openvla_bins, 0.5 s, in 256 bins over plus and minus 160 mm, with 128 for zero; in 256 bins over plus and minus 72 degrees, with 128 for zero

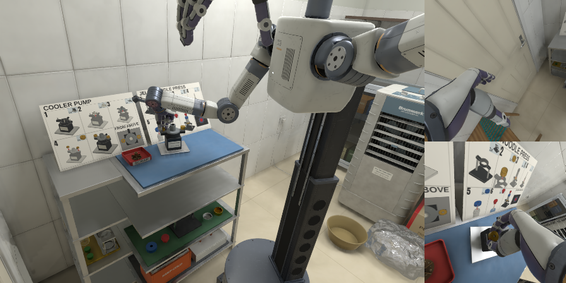R -247 -64 1244, -6 89 46, 23 -44 87, 18, tips 17 31 124, 23 64 125, 6 62 124, -10 42 56, -22 41 52. L 22 -147 347, -6 88 47, 97 -5 22, 96, tips 15 12 123, 21 -106 124, 4 -106 125, -13 -107 122, -28 -104 102. Camera 676, 6 -88 -47

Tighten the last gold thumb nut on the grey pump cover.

129 128 128 133 53 88 63 126 112 132 129 136 130 128 134 129 129 127 129 128 128 128 128 128 128 128 128 128 255 128 128 128 128 128 128 128 128 128 128 128 128 128 128 128
